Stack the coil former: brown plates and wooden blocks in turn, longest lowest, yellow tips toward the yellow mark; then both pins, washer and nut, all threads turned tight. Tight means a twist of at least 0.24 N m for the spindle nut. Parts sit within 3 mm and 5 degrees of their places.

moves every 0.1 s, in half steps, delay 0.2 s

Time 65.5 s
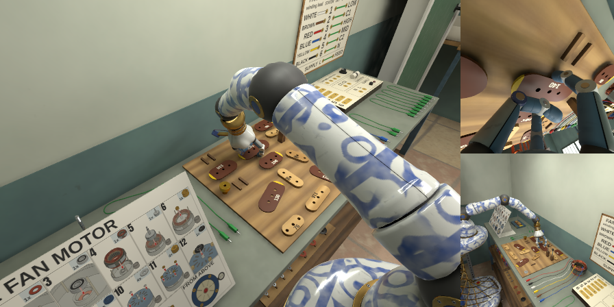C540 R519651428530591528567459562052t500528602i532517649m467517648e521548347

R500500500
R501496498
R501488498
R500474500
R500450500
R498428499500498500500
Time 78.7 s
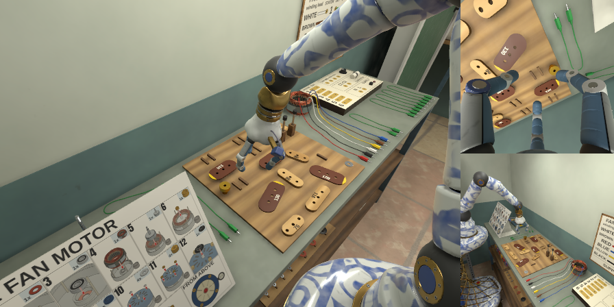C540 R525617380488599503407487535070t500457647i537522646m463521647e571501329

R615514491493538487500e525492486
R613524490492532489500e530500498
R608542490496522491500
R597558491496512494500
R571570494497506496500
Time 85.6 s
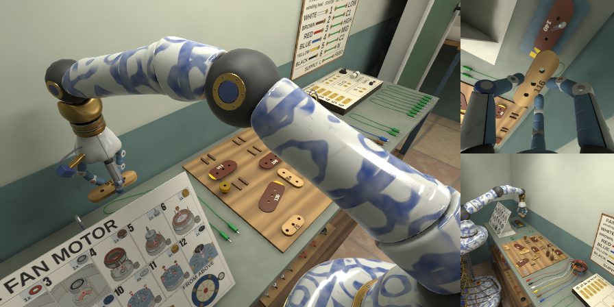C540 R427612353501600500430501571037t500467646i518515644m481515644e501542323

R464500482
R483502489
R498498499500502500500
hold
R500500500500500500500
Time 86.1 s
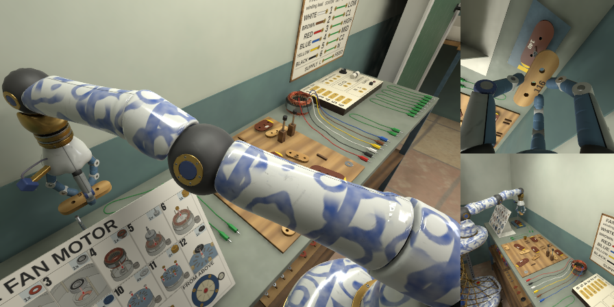C540 R419612348500600500430500572037t500467646i518515644m481515644e493558316

hold
hold
B501502500
B504509500
B507516500
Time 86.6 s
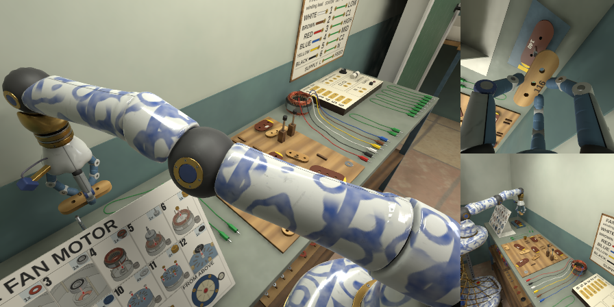C540 R419612348500600500430500572037t500467646i518515644m481515644e493558316

B507516500
hold
hold
hold
hold
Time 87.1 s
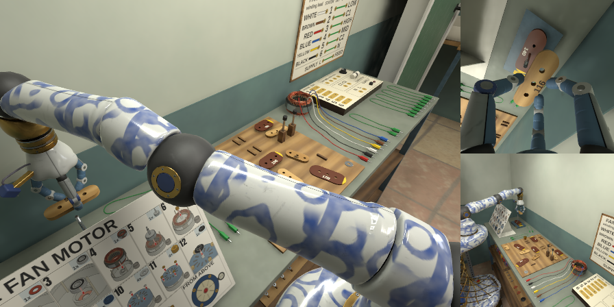C540 R414612345500600500430500572037t500467646i518515644m481515644e488558313

hold
hold
R504502484
R507508468
R512510468497500501500
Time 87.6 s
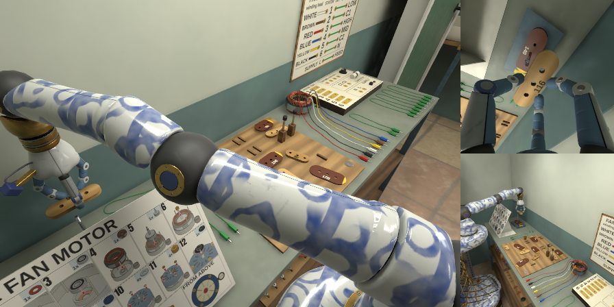C540 R414613343500600500430500572037t500467646i518515644m481515644e489553314

R507514477
R502510487
hold
hold
R500500500
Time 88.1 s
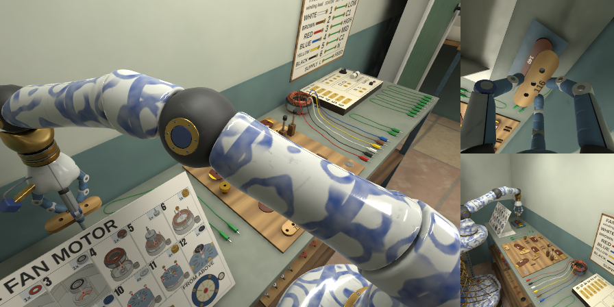C540 R415615339500600499430501572037t500467646i518515644m481515644e493543315

hold
R500504500499498502500
R499508502497498501500
R501510503
R500510500
R501510498
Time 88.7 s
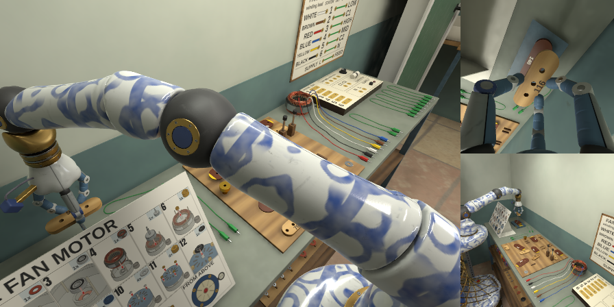C540 R415617339499600498430501571037t500467646i518515644m481515644e493544316

R500510500
R500510500
R500510500
R502510501
R502510501
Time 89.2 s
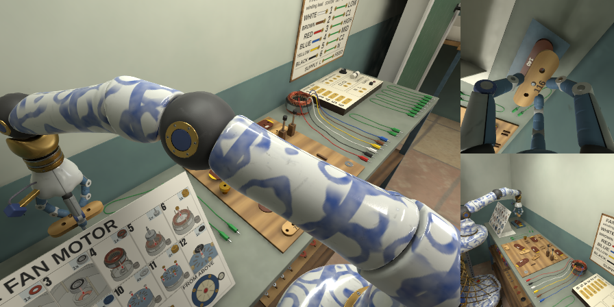C540 R415620339499600498430501571037t500467646i518515644m481515644e492545316

R500510500
R500510500
R500506500
hold
hold
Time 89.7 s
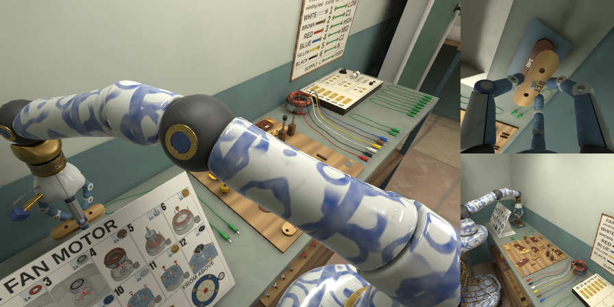C540 R415622339499600498430501571037t500467646i518515644m481515644e492546316

R500516500
R500534500
R500552500
R500562500
R500560500
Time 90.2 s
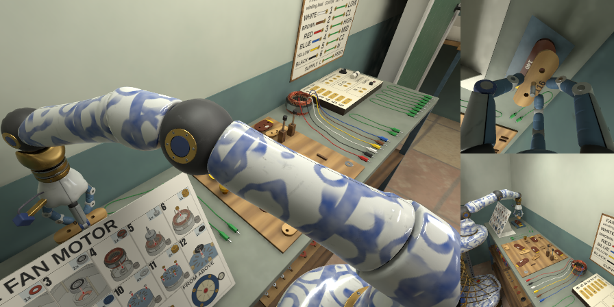C540 R415629339500600498430501571037t500467646i518515644m481515644e492549316

R500552500
R500538500
R500524500
R501512498
hold
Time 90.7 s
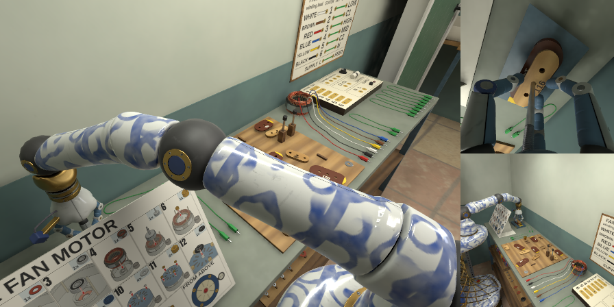C540 R415642339500600498430501571037t500467646i518515644m481515644e490556317

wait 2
Rt500507498i498496499m503496499
Rt500501500i500499500m500499500
Rt500499500i501500500m499500500
Rt500499500i501501500m498501500
Rt500498500i502501500m498501500
Rt500498500i503501500m497501500
Rt500497500i503501500
